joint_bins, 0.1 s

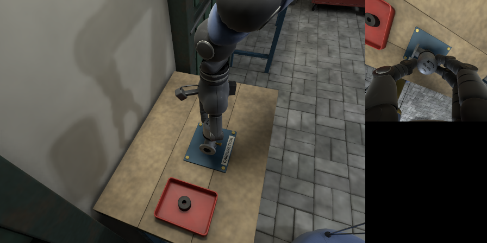R joints 129 21 -116 106 -71 31 -130, 716 -42 110, 0 -1 -100, 52 -86 1, 38, tips 0 -30 176, 15 30 178, -15 31 177. Torso joints 512. Camera 589 300 599, 33 -52 -79, -89 -45 -8

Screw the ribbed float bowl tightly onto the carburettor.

125 129 132 127 123 127 165 39 128 128 128 128 128 128 128 128 128 128
